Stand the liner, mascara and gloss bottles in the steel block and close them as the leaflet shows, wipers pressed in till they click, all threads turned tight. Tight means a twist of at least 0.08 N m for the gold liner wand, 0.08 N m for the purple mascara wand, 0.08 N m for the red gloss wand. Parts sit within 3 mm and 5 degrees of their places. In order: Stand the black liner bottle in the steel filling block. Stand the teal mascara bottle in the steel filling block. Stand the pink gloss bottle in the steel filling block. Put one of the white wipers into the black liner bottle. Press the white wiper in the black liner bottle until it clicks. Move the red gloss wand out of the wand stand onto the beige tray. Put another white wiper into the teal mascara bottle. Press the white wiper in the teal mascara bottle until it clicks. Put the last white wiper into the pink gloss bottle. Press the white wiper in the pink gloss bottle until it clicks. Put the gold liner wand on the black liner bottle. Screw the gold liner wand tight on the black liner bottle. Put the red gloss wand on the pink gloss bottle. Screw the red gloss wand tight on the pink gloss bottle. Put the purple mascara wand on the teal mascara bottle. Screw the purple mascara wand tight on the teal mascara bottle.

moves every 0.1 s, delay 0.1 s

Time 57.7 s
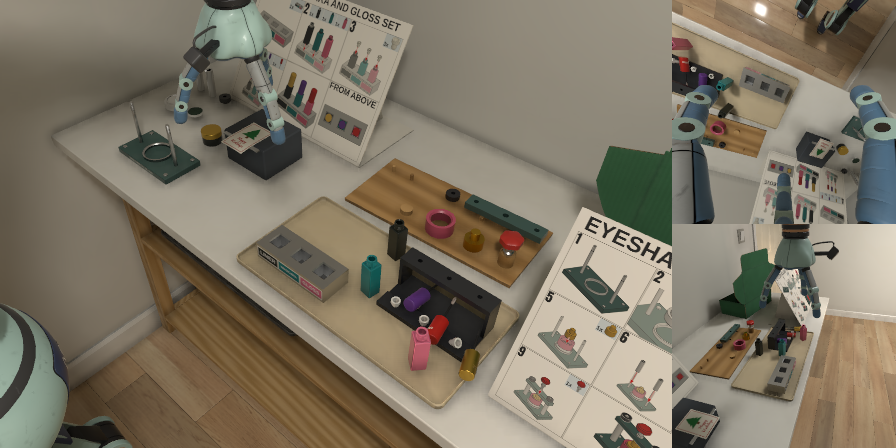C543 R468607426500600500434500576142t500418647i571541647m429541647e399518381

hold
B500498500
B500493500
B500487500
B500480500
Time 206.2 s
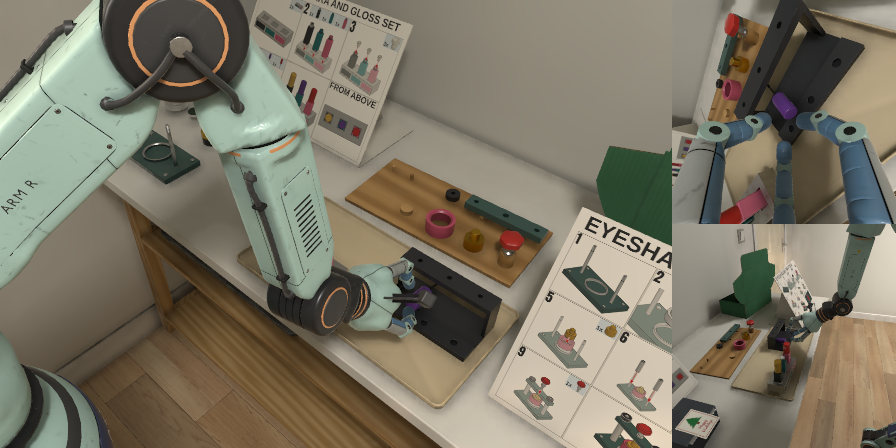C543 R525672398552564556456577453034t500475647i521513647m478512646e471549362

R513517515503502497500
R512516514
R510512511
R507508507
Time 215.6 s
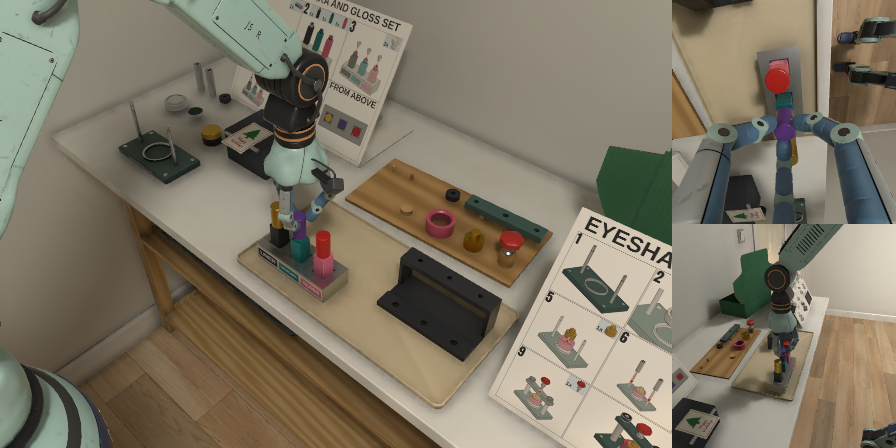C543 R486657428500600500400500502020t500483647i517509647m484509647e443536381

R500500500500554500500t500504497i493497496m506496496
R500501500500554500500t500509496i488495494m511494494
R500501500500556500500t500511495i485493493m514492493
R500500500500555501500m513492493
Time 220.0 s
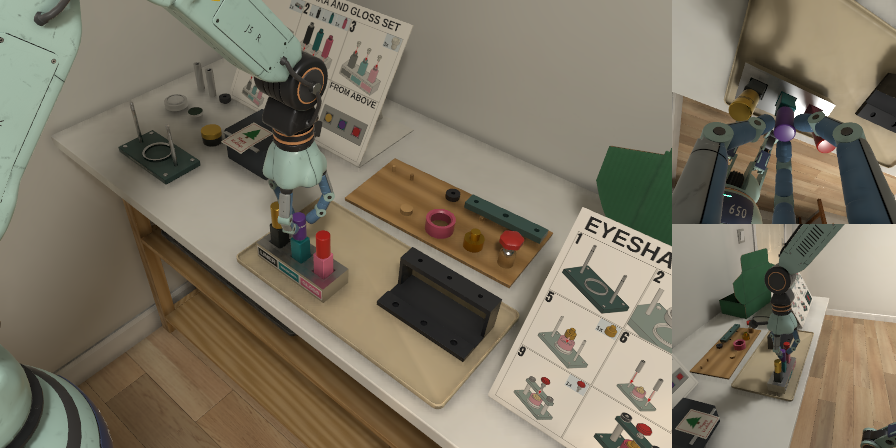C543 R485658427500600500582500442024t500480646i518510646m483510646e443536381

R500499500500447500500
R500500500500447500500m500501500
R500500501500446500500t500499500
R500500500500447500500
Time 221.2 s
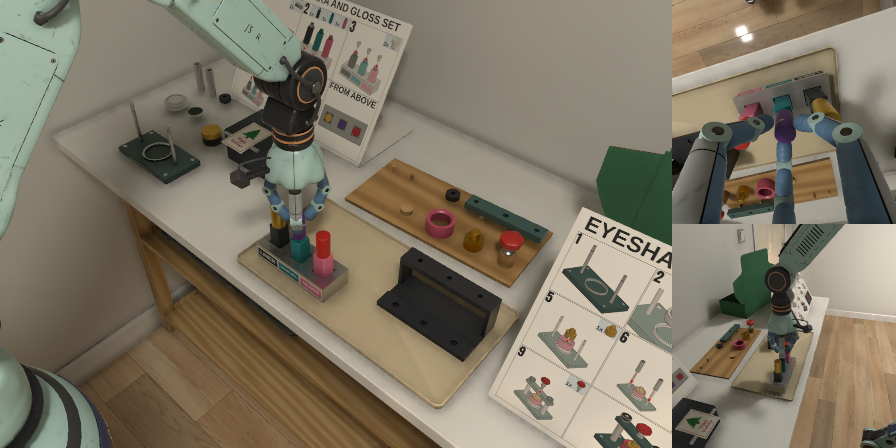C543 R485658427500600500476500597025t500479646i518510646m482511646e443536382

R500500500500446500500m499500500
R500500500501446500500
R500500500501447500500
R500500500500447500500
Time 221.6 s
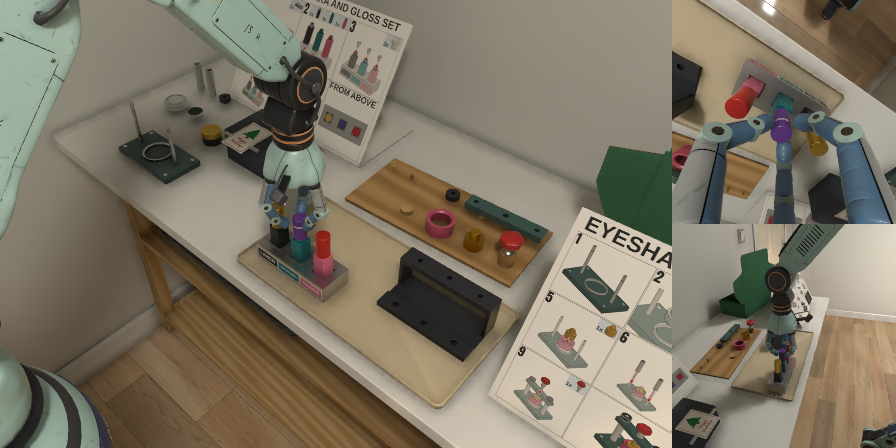C543 R485658428500600500413500550026t500479646i518510646m482511646e443536381

R500500500500449499500
R500500500500469499500
hold
hold
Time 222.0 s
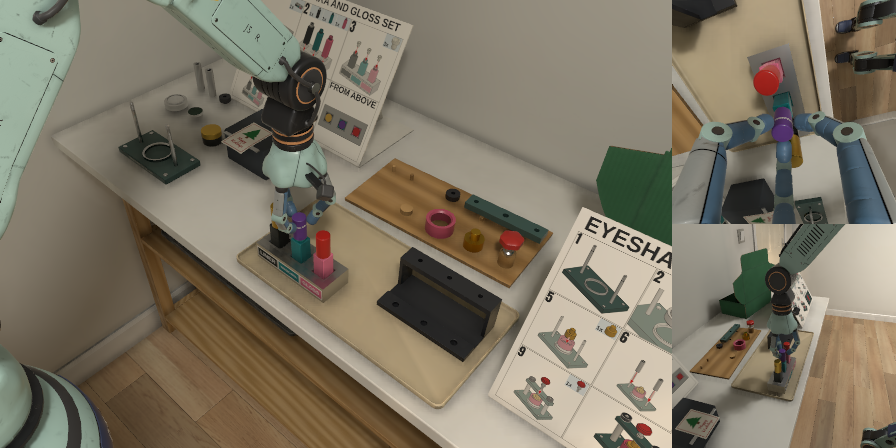C543 R485658427501600500400501494026t500479646i518510646m482511646e443536381

hold
R500500500500506500500t500504500i496498500m504498500
R500500500500514500500
R500500500500530501500t500504500m504498500
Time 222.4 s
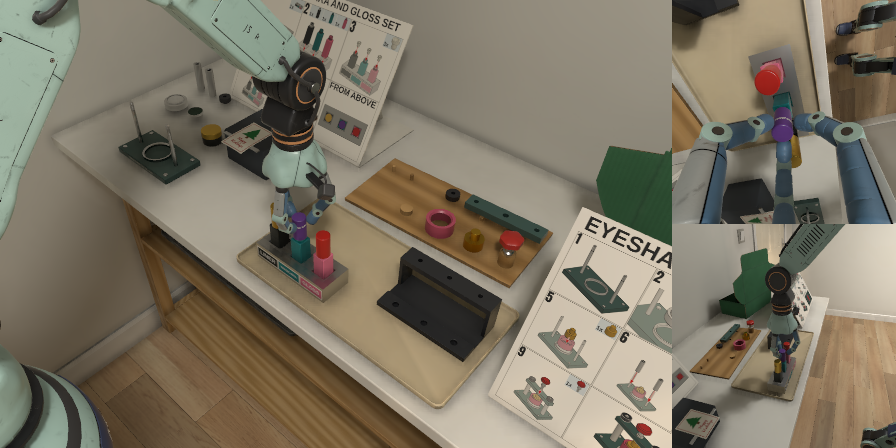C543 R485658427501600500400501500023t500481646i517509646m483510647e443536381

R500500500500545501500t500501500i499500500m501499500
R500500500500550500500t500504498i494497497m505496497
R500500500500552500500t500508496i489494494m510493494
R500500500500552500500t500510495i486493492m513492492
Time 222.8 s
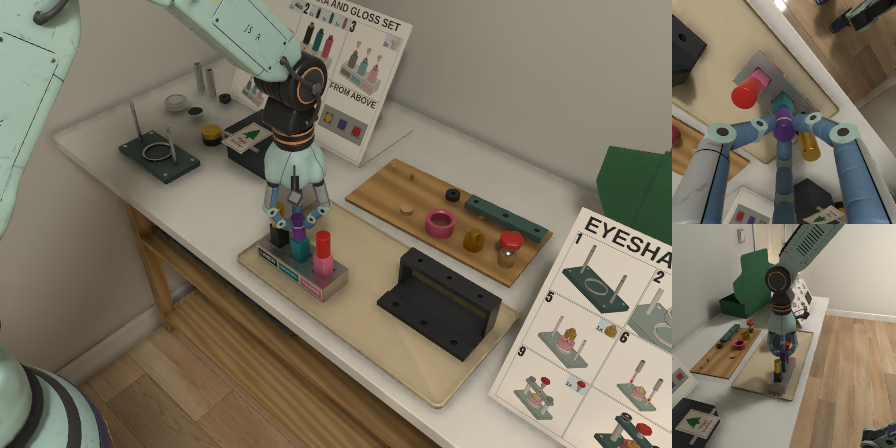C543 R485658427500600500421500561019t500482646i516508646m485509646e443536381

R500500500500553500500m512492493
R500500500500554500500i487494494
R500500500500553500500
R500500500500553501500
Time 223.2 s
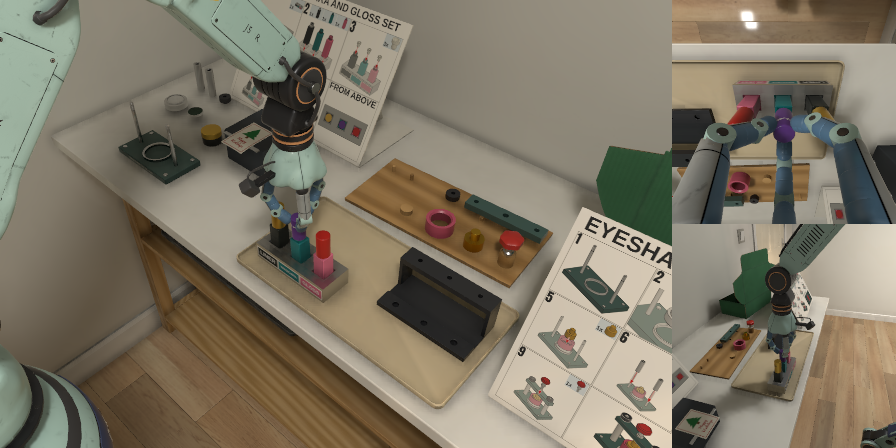C543 R485658427501600500489500599018t500483646i515508646m486509646e443536381

R500500500500553501500
R500500500500552500500
R500500500500554500500
R500500500500553500500
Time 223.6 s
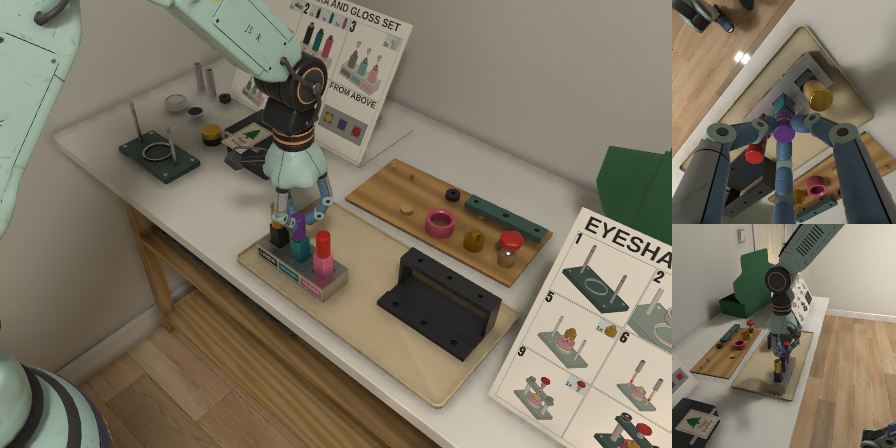C543 R485658428500600500563500578018t500483646i515508646m486509646e443536382

R500500500500553500500
R500500500500552500500
R500500500500553501500
R500500500500553501500
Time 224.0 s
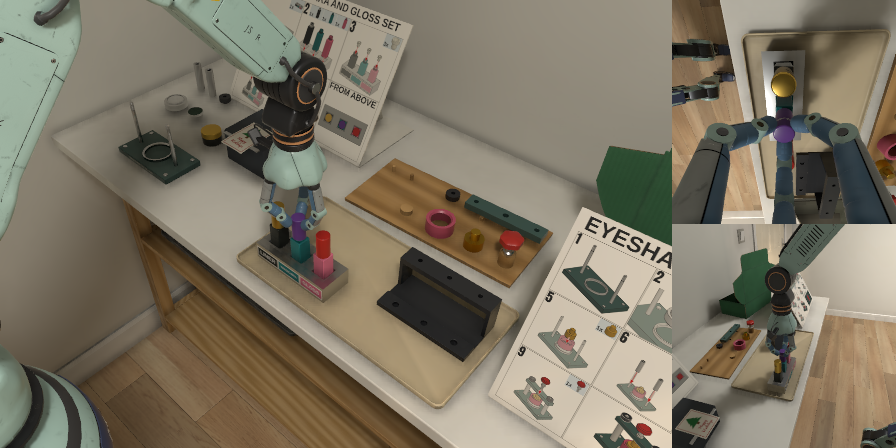C543 R485658428500600500600500508018t500483646i515508646m486509646e443536382

R500500500500552500500
R499500500500552500500
R499500500500552500500
R500500500500554500500i486495493m511492494
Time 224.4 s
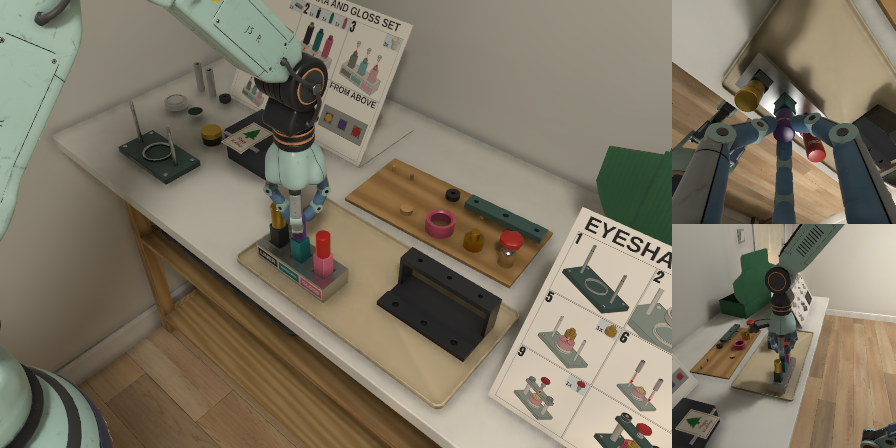C543 R485659428500600500576500435018t500483646i515508646m486509646e443536382

R500500500500553500500
R500500500500552500500
R500500500500553501500
R500500500500553501500
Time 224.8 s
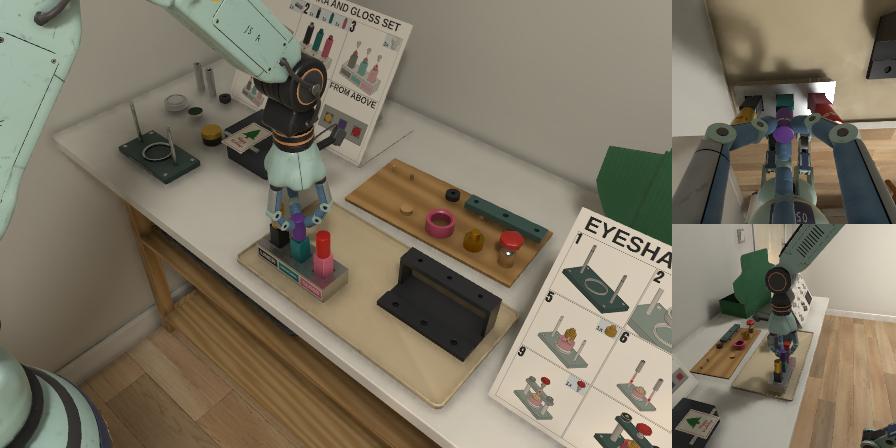C543 R485659428500600500506500400018t500483646i515508645m485508646e444536382

R500500500500549500500
R499500500500530500500
R499500500500510500500
hold
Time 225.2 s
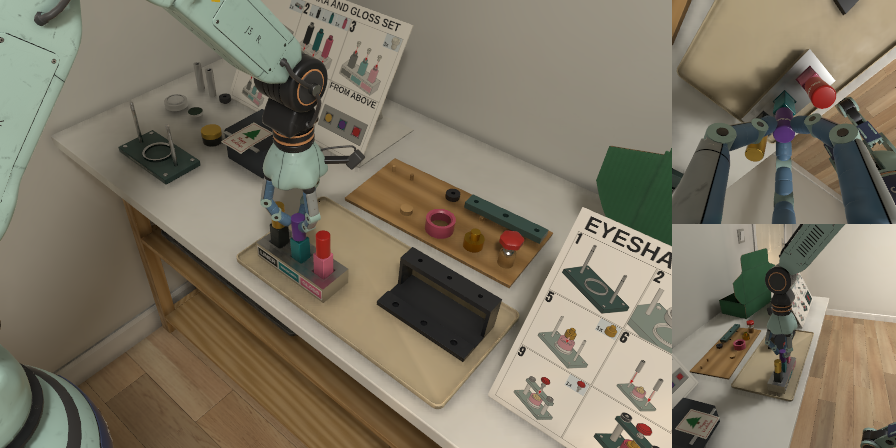C543 R485659427500600501451501413018t500483646i514508645m485508646e443536381

Ri488494494
Rt500507497i491495496m509494496
R500499500500498500500t500502499i497498499m503498499
R500500500500492500500t500499500i501501500m499500500
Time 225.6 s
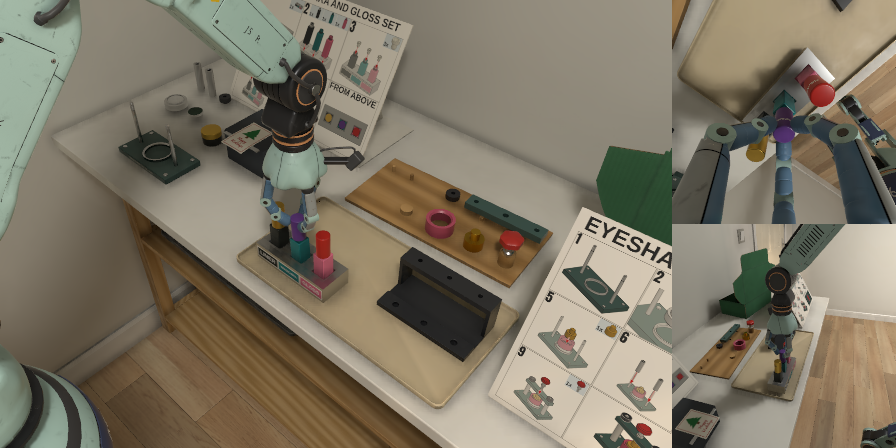C543 R485659427500600501452501412019t500483646i515508646m484508646e443536381

R500500500500475500500t500498500i502501500m498501500
R500500500500457500500
R500500500500448500500
R500500500500447500500
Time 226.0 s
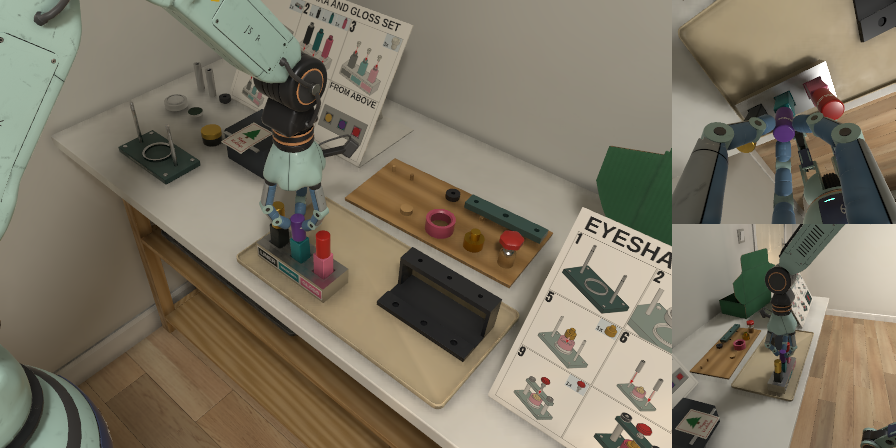C543 R485659427500600500505500400023t500481646i517510646m483509646e443536382

R500500500500446500500
R500500500500446500500
R500500500500447500500t500499500m500501500
R500500500500447500500
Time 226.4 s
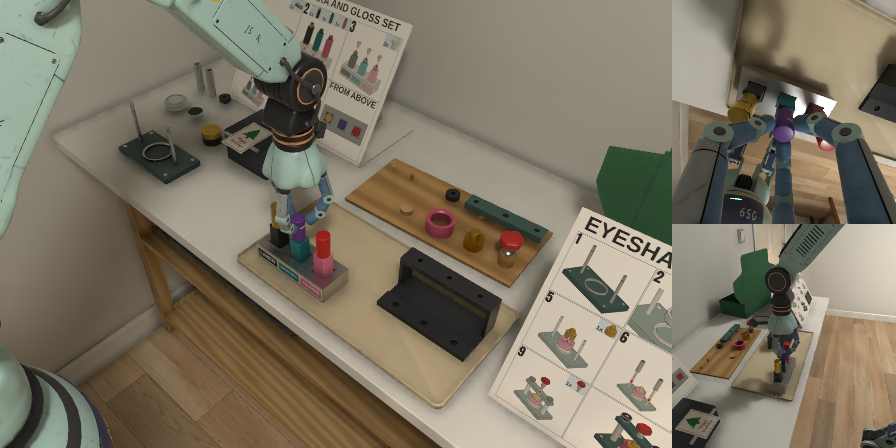C543 R485659427500600500576500435023t500480646i517509646m483509646e443536382

R500500500500446500500
R500500500500446500500
R500500500500446500500
R500500500500447500500i501501500m499500500
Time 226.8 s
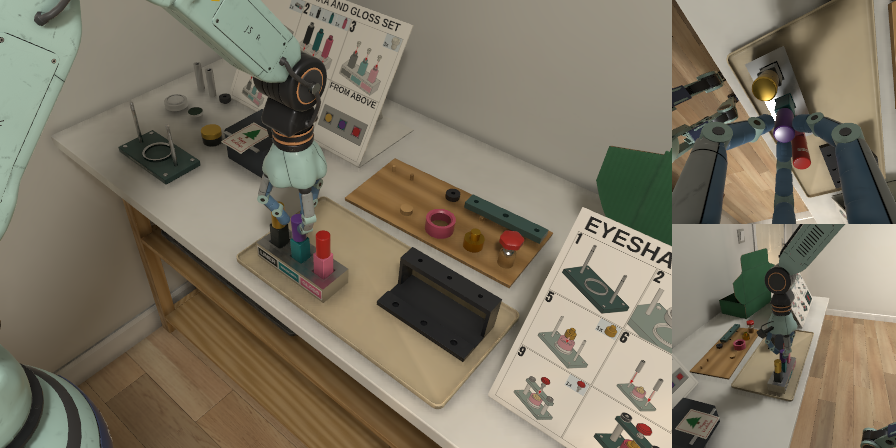C543 R485659427500600500599500510024t500480646i517509646m483510647e443536382

R500500500500446500500
R500500500500446500500
R500500500500447500500
R500500500500447500500t500499501
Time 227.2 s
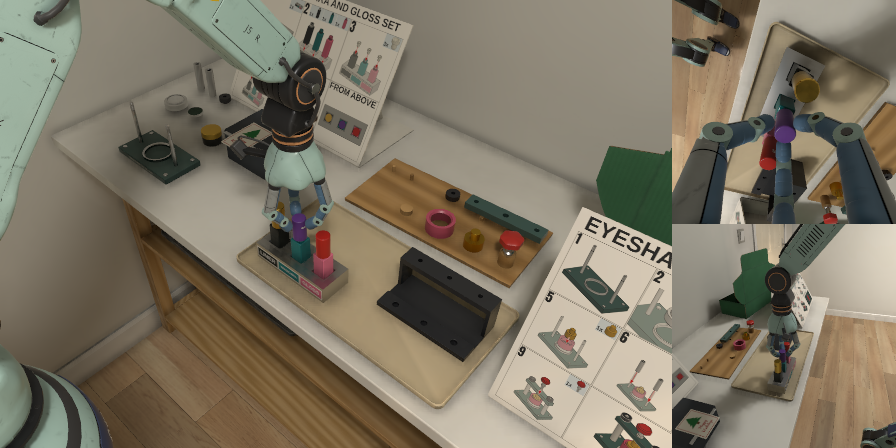C543 R485659427500600500561500579025t500480646i518510646m482510647e443536382

R500500500500447500500i501500501
R500500500500447500500t500499500
R500500500500447500500m500501500
R500500500500447500500
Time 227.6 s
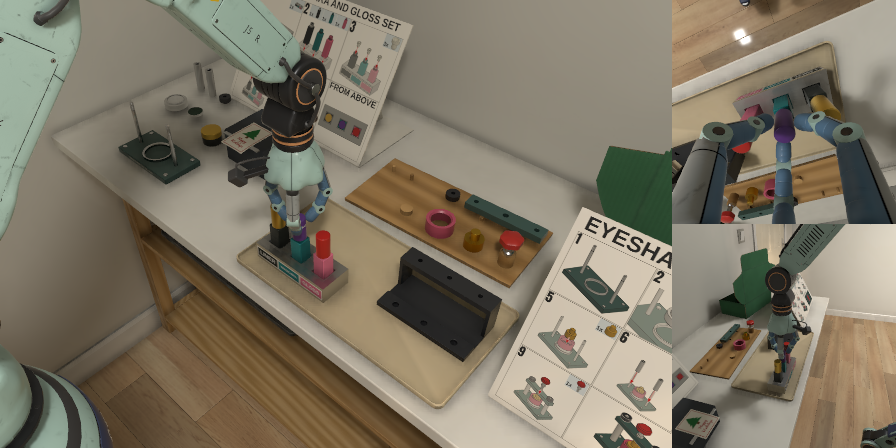C543 R485659427500600500484500599027t500479646i519510647m482510647e443536382

R500500500500447500500
R500500500500447500500
R500500500500445500500
R500500500500446499500
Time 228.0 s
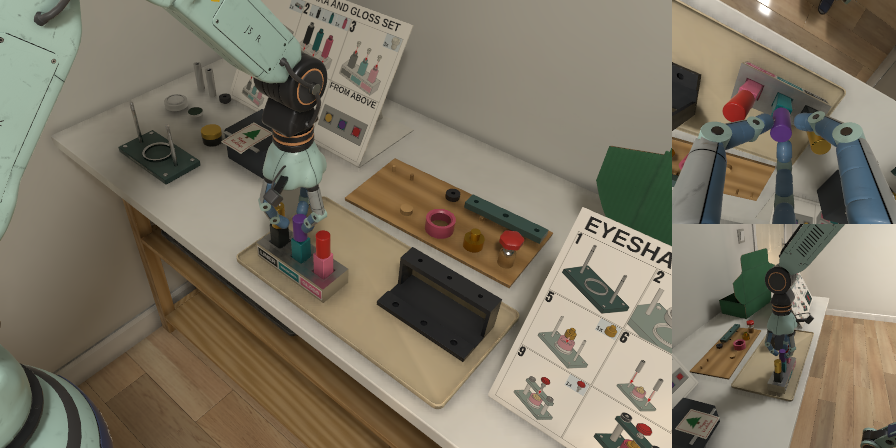C543 R485659428500600500418500557027t500478646i519510647m482511647e443536382

R500500500500447499500
R500500500500450500500
R500500500500470500500
R500500500500489500500
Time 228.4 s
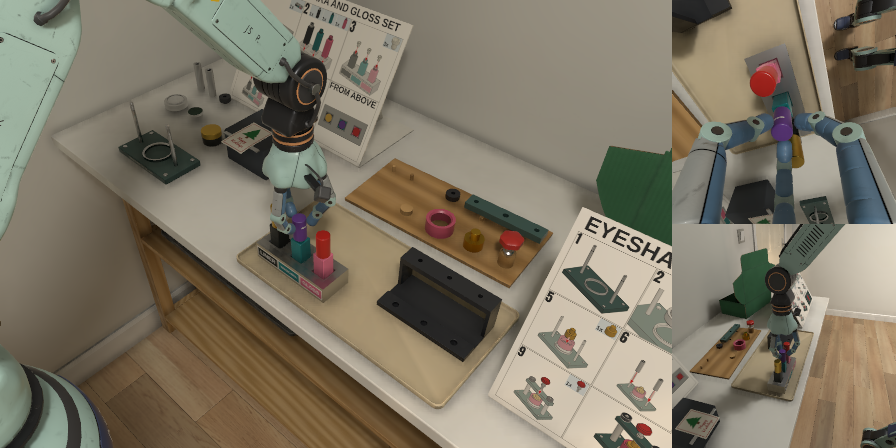C543 R485659427500600500400500494027t500478646i519510647m482511647e443536382

hold
hold
R500500500500506500500t500504500i495497500m504497500
R500500500500514500500
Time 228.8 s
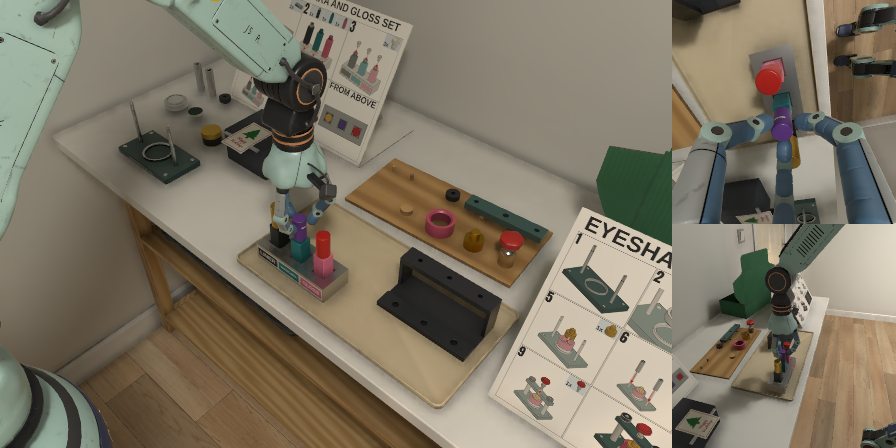C543 R485659428500600500400500495025t500479646i518510647m482511647e443536382

R500500500500530500500t500504500i495497500m504497500
R500500500500545500500t500501500i498499499m501499500
R500500500500551500500t500504498i493497496m506496497
R500500500500552500500t500508496i488494494m511493494
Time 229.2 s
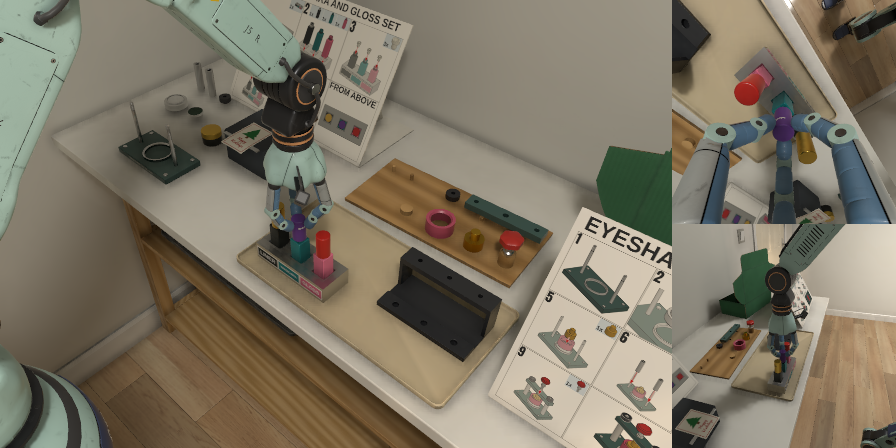C543 R485659428500600500414500552020t500481647i515508647m485509647e443536382

R500500500500554500500t500511495i485492492m514492492
R500500500500553500500i486493492
R500500500500553501500
R500500500500553501500m512492493
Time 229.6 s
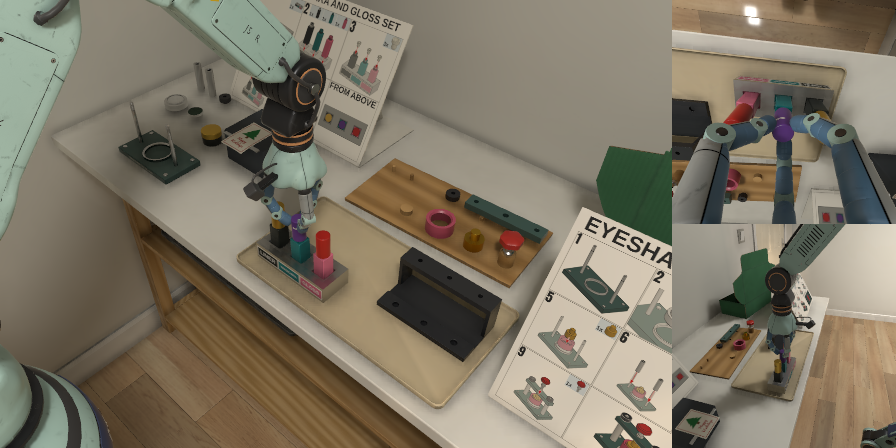C543 R485659428500600500479500598018t500482646i514508646m486509646e443536382

R500500500500552500500
R500500500500553500500
R500500500500553500500
R500500500500553500500
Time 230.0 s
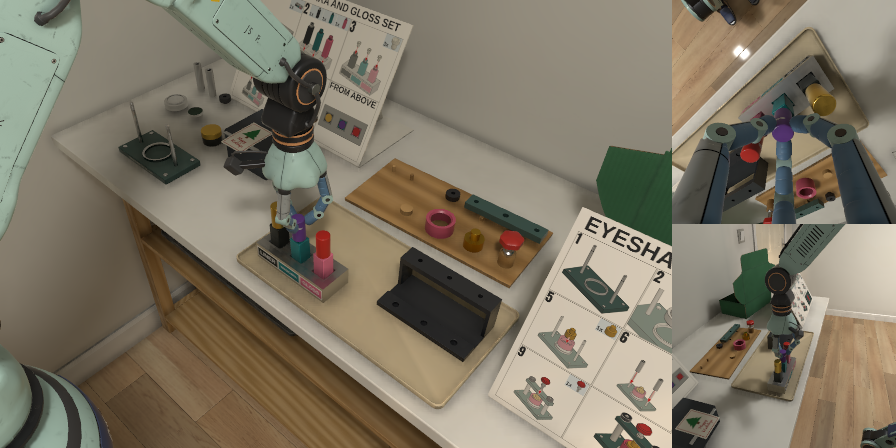C543 R485659428500600500555500584018t500482646i514507646m486508646e443536382

R500500500500553501500
R500500500500554501500
R500500500500552500500
R500500500500552500500
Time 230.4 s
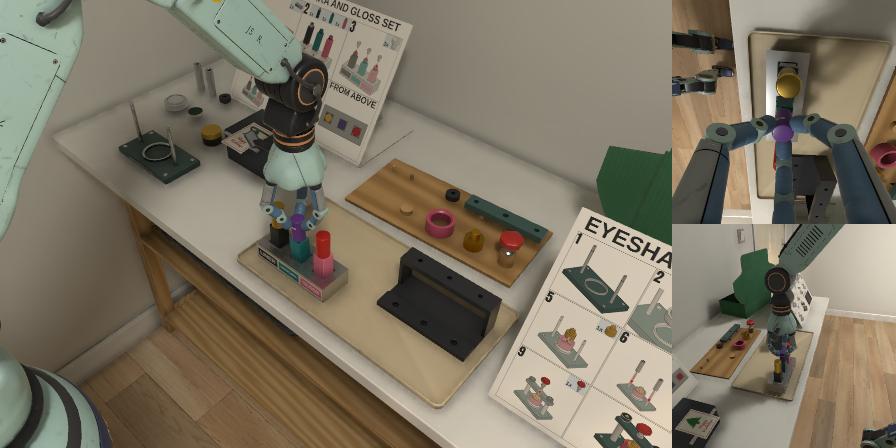C543 R485659428500600500598500519018t500482646i514507646m486508646e444536382

R500500500500554500500
R500500500500553500500
R499500500500552500500
R499500500500552500500
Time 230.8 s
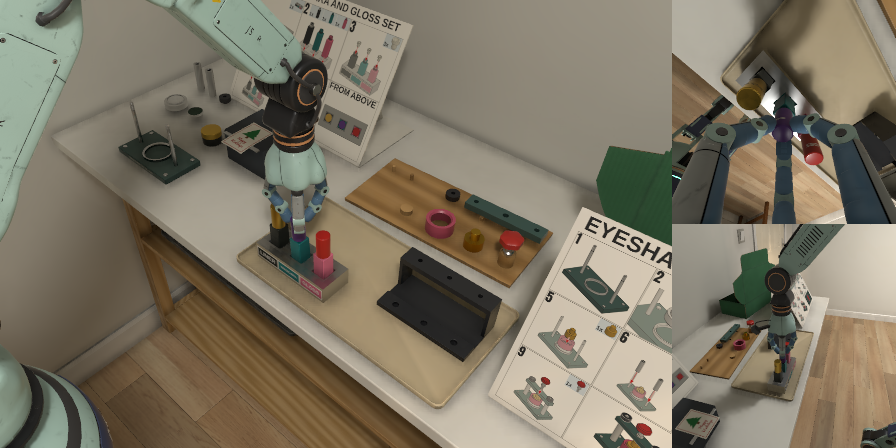C543 R485659428500600500581500442018t500482646i514507646m486508646e444536382

R500500500500552500500
R500501500500552500500
R500501500500554500500
R500500500500553500500
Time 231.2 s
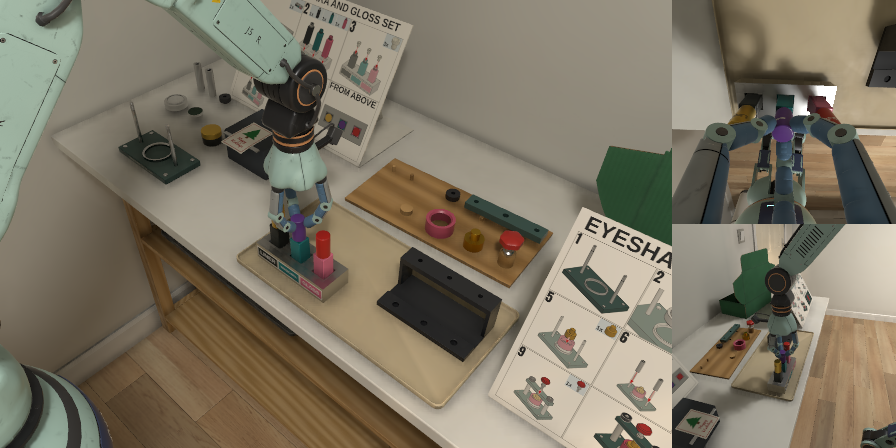C543 R485659428500600500514500401018t500482646i514507646m486508646e444536382

R500500500500552500500t500511495i487493494m511492494
R500500500500549500500
R500500500500531500500
R500500500500511500500
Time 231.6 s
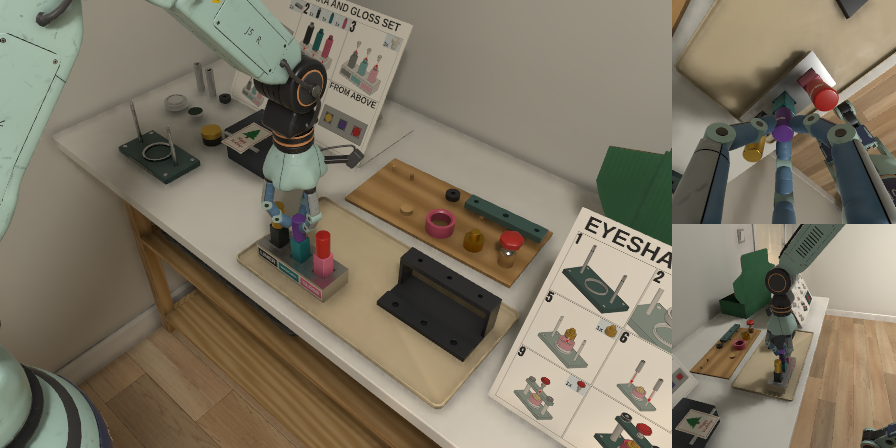C543 R485659428500600500451500413018t500482646i514507646m486508646e444536382

hold
hold
R499500500500498500500t500508496i491495495m509493495
R499500500500492500500t500503499i497498499m503498499
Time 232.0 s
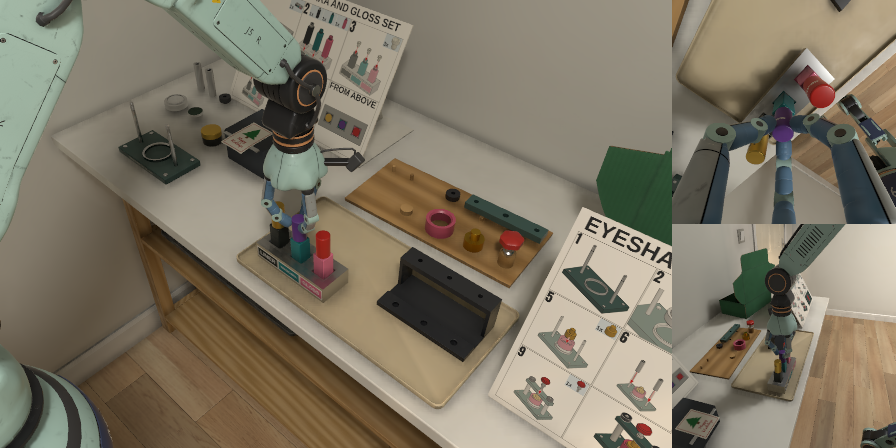C543 R485659427500600500451500413018t500482646i514508646m485508646e444536382

R500500500500474500500t500499500i501500500m499501500
R500500500500456501500t500497500i503502500m497502500
R500500500500449501500
R500500500501447500500
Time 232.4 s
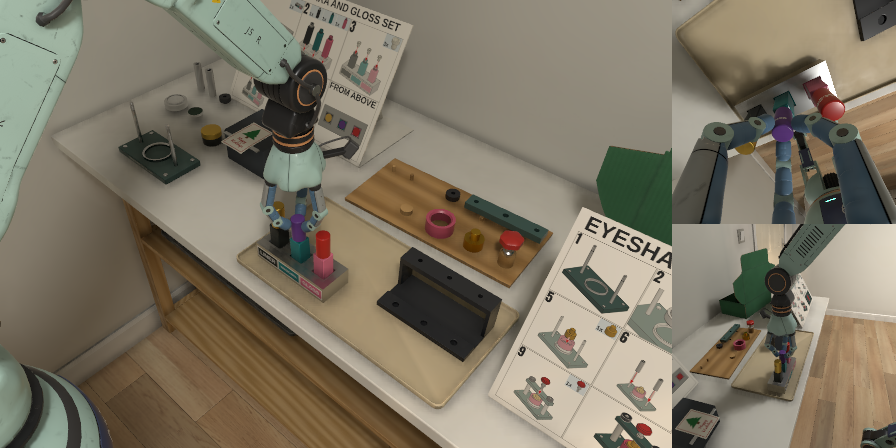C543 R485659428500600500505500400024t500479646i516509646m483509646e444536382

R500500500501447500500i502501500
R500500500500446500500m499501500
R500500500500446500500
R500500500500446500500
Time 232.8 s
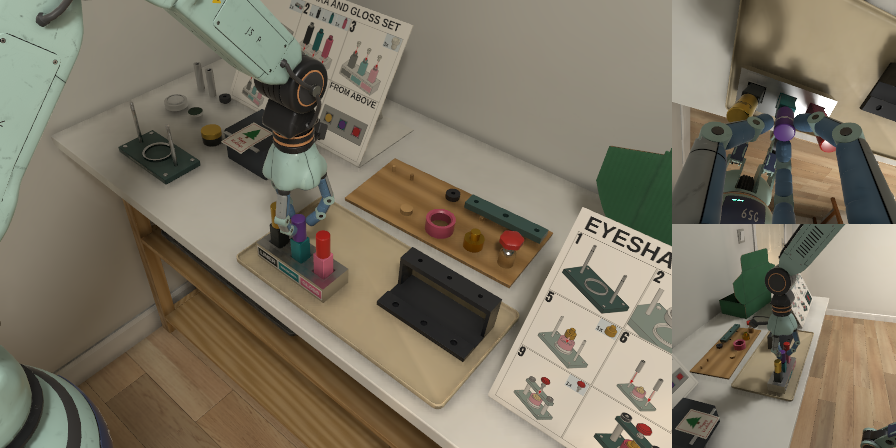C543 R485659428500600500576500435026t500479646i518510647m482510646e444536382

R500500500500446500500
R500500500500446500500
R500500500500447500500
R500500500500447500500
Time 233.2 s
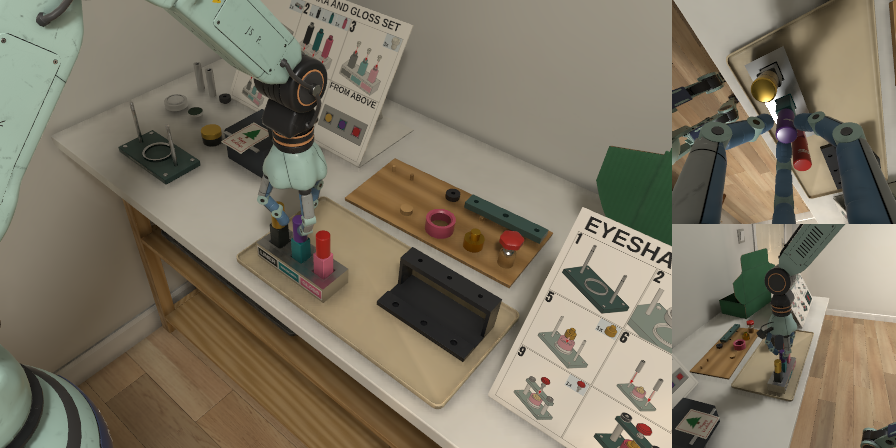C543 R485659427500600500600500510026t500479646i518510647m481511647e444536382

R500500500500446500500
R500500500500445500500
R500500500500447500500
R500500500500446500500
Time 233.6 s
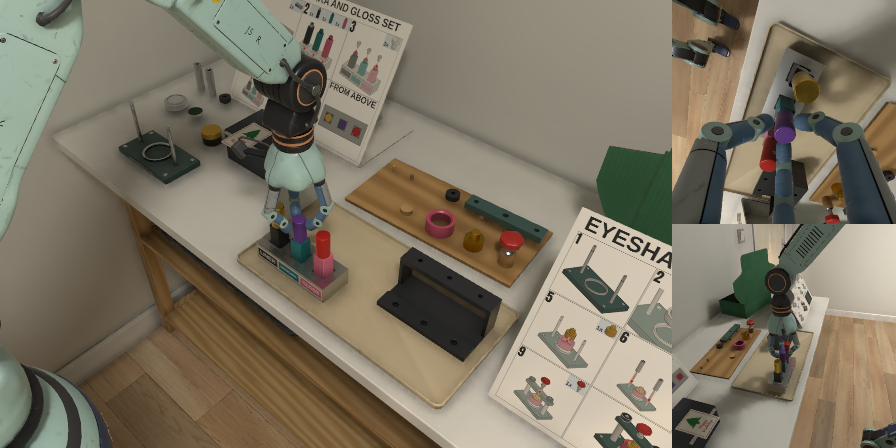C543 R485659427500600500561500579026t500479646i518510647m481511647e444536382

R500500500500447500500
R500500500500447500500
R500500500500446500500
R500500500500446500500
